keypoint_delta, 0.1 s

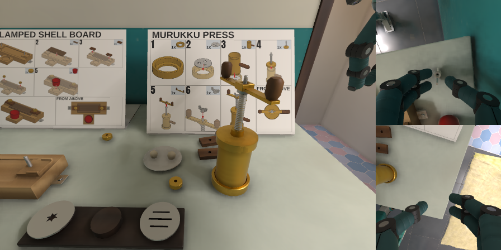R 281 67 272, 0 100 0, 95 0 31, 34, tips 0 -26 145, 12 25 147, -12 25 146. L -584 233 166, 0 100 0, -97 0 26, 20, tips 0 19 145, 12 -18 146, -12 -18 147. Base. Head 1 29. Camera 267, 0 48 88, 100 0 0

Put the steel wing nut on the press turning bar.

R500500500505499501496499499t500500500i500500500m500500500 L499511499496500501504500499t500500500i500500501m500500500
